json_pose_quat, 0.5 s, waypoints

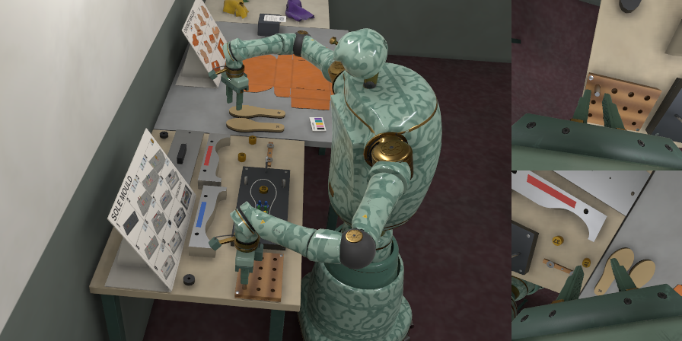R 433 -418 169, 0 0 -100, 48 -88 0, 50. L 478 333 70, 0 0 -100, -21 -98 0, 22. Base. Camera 632 1392 1262, -13 -78 -61, -99 13 4
{"right": {"position": [0.433, -0.418, 0.169], "rotation": [0.001, -0.969, -0.248, -0.001], "gripper": 0.050}, "left": {"position": [0.478, 0.333, 0.070], "rotation": [0.001, -0.994, 0.105, -0.001], "gripper": 0.022}, "base": [0.000, 0.000, 0.000]}

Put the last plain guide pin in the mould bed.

{"right": {"position": [0.444, -0.400, 0.165], "rotation": [0.001, -0.957, -0.291, 0.000], "gripper": 0.072}, "left": {"position": [0.479, 0.332, 0.063], "rotation": [0.001, -0.994, 0.105, -0.003], "gripper": 0.023}}
